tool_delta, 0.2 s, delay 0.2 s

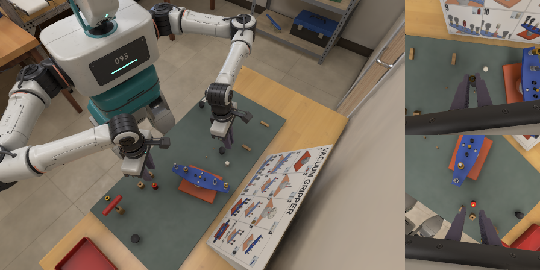R -185 707 284, 1 100 -1, -14 0 -99, 32. L 89 754 417, 19 98 -8, -39 0 -92, 15. Base. Camera 863, -1 86 52, 100 2 0

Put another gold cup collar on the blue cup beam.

R410538505500499500501 L507589467499501500485 B500500500
